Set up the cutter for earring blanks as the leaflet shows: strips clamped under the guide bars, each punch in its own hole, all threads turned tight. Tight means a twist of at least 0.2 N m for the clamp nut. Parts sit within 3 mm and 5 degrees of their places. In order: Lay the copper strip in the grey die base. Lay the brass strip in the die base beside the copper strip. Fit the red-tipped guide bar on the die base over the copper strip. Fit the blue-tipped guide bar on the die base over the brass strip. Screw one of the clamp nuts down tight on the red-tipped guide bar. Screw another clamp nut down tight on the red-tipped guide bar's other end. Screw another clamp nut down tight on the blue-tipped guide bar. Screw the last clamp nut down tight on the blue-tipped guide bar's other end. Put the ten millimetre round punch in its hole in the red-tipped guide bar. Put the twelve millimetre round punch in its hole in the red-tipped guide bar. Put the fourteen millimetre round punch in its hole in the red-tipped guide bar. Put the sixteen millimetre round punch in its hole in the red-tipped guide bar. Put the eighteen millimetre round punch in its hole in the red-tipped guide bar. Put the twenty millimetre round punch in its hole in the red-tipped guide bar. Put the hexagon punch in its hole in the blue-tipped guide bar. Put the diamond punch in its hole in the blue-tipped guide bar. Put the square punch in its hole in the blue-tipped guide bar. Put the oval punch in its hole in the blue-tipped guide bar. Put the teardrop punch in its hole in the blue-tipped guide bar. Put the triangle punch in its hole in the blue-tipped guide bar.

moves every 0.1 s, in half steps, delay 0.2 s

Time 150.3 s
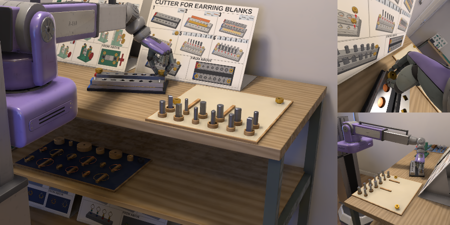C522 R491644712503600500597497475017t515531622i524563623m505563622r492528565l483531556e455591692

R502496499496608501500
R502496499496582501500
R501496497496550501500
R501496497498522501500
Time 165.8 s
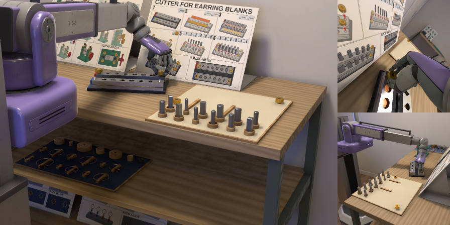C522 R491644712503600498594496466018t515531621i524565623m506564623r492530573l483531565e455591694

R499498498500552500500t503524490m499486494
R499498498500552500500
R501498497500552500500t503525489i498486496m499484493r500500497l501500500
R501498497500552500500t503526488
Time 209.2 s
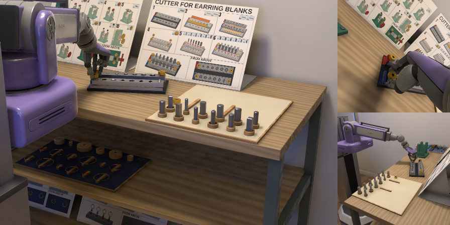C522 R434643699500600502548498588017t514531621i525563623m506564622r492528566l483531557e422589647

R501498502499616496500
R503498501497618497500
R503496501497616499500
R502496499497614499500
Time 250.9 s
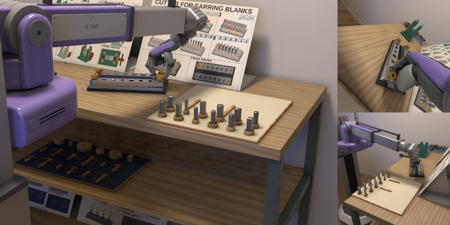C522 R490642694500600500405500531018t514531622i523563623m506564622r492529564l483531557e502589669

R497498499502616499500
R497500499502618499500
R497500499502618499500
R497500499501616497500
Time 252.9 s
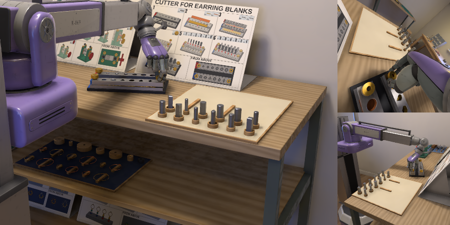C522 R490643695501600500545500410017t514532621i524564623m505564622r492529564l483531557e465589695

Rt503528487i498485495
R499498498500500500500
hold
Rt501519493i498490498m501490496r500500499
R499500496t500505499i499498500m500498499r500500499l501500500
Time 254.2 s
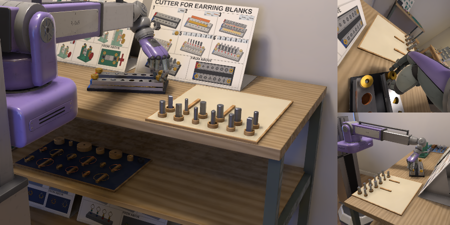C522 R490643695499600499575500433025t515527621i524567623m505568623r492529565l483531556e460589689

R501496497502384499500m501500500l500500505
R501498497502386499500r500501503
R500496496504386499500r500501503l500501502
R500496496504386499500r500501503
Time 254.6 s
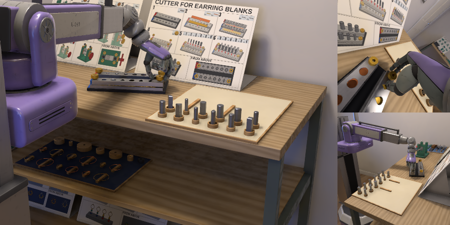C522 R490643695499600498600501507031t515524621i524570623m506571623r491530573l482531565e454589669

R501496497504386499500t500501500r500501503l500501502
R503496497504390500500r500500503l500500505
R504496499503394501500l500500504
R504496499503392501500
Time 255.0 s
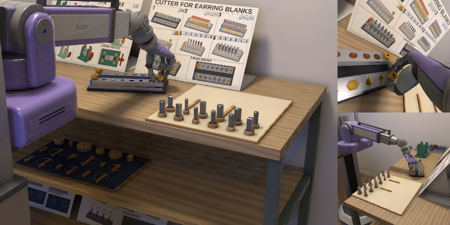C522 R489643695501600498566501576030t515525621i524570623m506570623r492531576l482532567e461588651

R504496499503390501500
R504496499503388503500
R502496499503386503500
R502496499503386503500
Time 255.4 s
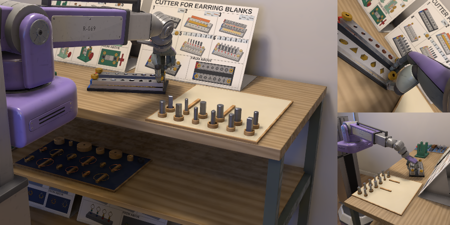C522 R490643694502600499496501600030t515525621i524570623m506570623r492531578l482532570e477588647

R502496499501384504500
R502498499502386506500
R503498501500392506500
R502496499500416506500
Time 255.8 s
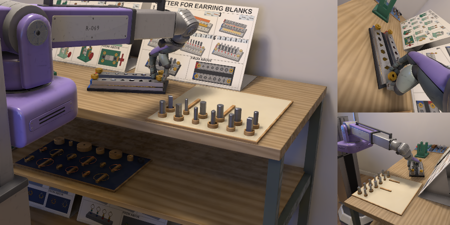C522 R490643695501600501426500567030t515525621i524570623m506570623r492531578l482532570e495589656

R502496499500444504500
R501496497499470503500
hold
hold
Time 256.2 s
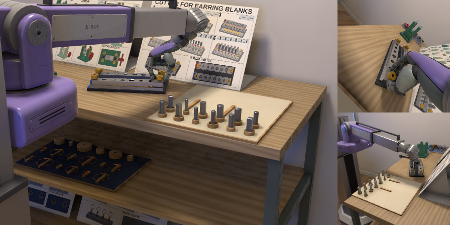C522 R490643695497600502402497521030t515525621i524570623m506570623r492531578l482532570e504590671

hold
Rt500502500i500497500m500497500
R501498497500502500500t500506500i500495500m500494500
R501498497500504500500t500509500m500491500
R499498498500506500500t500504500i500495499m500496500
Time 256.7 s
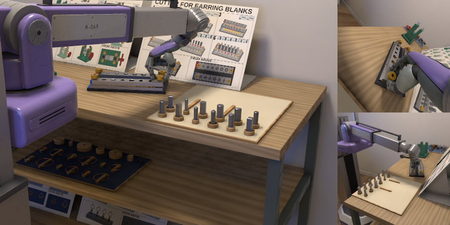C522 R490643695497600501402497519027t515526621i524568623m506569623r492531578l482532570e504590673

R499498498500514500500t500498500i500495499m500501500
R499498498500530500500t501501500i499499500m500499500
R499498498500562500500t502513497i499497500m500493498r500500498l501500499
R499498498502592499500t503523492i498492498m500488496r500499496l501499496
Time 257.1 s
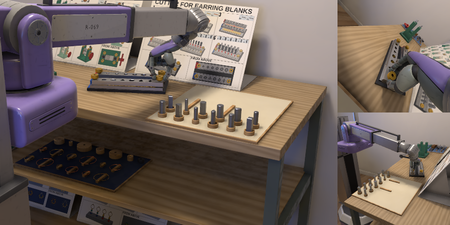C522 R490643695497600501404497527022t514528622i525564623m506565623r492531578l482532570e504590672

R499498496502608499500t503520493m500491497l502499496
R499498496502614499500t503522491i498491497m499490496r500499496l502499496
R497498497502614499500t504524490i498489497m499489495r500499496l502500496
R497498497502614499500t505527488i498487496m499487494r500499496l501499496
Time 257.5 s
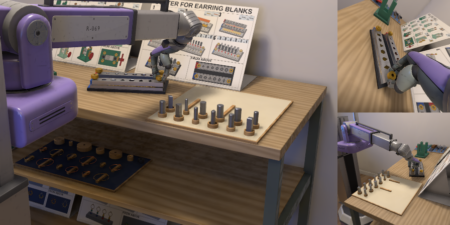C522 R490643695498600502438497578018t514530622i524564623m506563623r492530575l483531566e498590657

R497498499502612499500t505529487i498486496m500486494r500499496l501499496
R497498499501610497500r500499496l500499497
R497498499501606497500r500499496l500500498
R496498500501602497500m499486493r500499496l500500498
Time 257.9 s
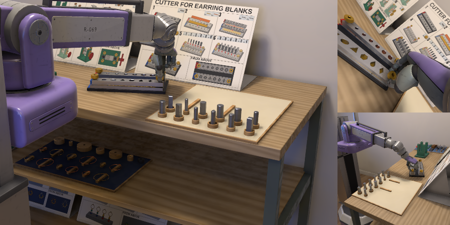C522 R490643695499600502511498599017t514531622i524564623m506563623r492529571l484530561e479589645

R496498501499602498500r500499496l500501498
R498498501499606498500
R498498501499608496500t506528488i498485496r500500497l500501499
R499498503499612496500
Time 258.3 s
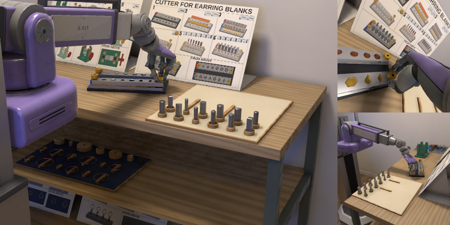C522 R490643694501600502574498567017t513531621i524564623m506563623r492528567l483530558e462589649

R501498502499614496500
R501498502499616498500r500501498
R501498502497616499500
R501498502497614499500
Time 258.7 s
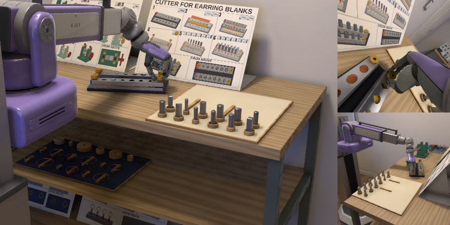C522 R490643694503600500600497496017t513531622i525563623m506563622r492528565l483531557e453589665

R503498501498614501500
R502498499498614501500t507528487r500500498
R502498499496598501500
R502496499496570501500
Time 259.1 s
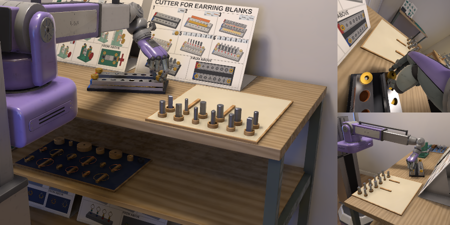C522 R490643695502600499567498426017t513531622i525564623m506563622r492529565l483531557e457590687

R502496499498542501500
hold
hold
hold
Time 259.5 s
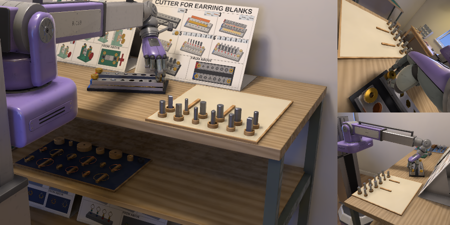C522 R490643695501600497530496405017t514531622i525564623m506563622r492529564l483531557e468590698

Rt503515495i498492498m500493497r500500499
R501498497500496500500t500501500i500501500m500501500r500500501
R501498497500484500500t500499500r499500500
R501498497500468500500r500500499
R501498497500436500500t500500499i500501500m500501500r500500499
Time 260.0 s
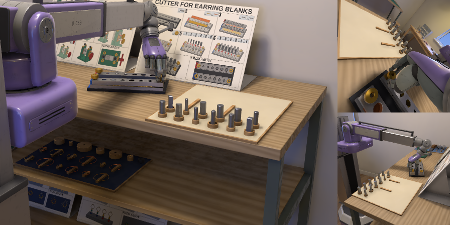C522 R490643695501600497531496405020t514530622i525565623m506564623r493529565l483531557e468590699

R499498498500408500500t500499500
R499498496500392500500t500495500i500505500m500504500r500500501
R499496496502388499500t500494500m500506500r500500503l500500502
R500496496502386499500t500497500i499502500r499502509l500500509
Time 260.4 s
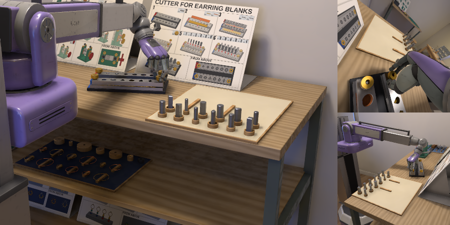C522 R490643695502600497572497431023t514528622i525567623m506566623r493529565l483531557e460590691

R500498496502386499500i499500500m500501500l499500506
R500498496502384499500t501501500i499500500r499501505l499501509
R499498496502386499500r500501504
R500498496502390499500r500501503l500501506
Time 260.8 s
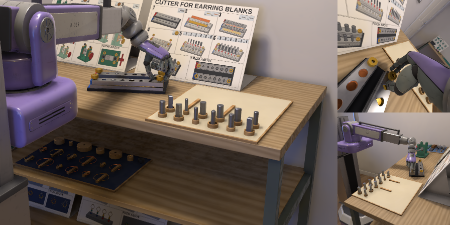C522 R490643695503600499600497502031t514524622i524570623m506571623r492530573l482531564e453590670

R501498497503394501500r500501503l500501502
R503496497504396500500l500501502
R503496497504400500500
R503496497503400501500
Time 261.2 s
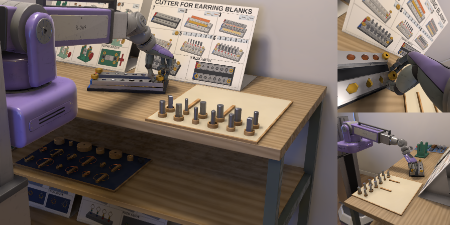C522 R489643695502600500570498571030t515525622i524570623m506570623r492531577l482532569e459589652

R504498499503396503500
R504498499503392503500
R502496499503390503500
R501496502501386504500
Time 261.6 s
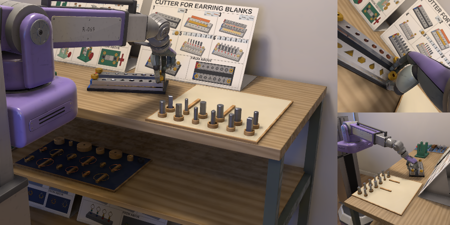C522 R490643695501600502507498600030t515525622i524570623m506570623r492531578l482532570e474589645

R503496501500386504500
R502498499500386504500
R501498497499386503500
R502498499499400503500
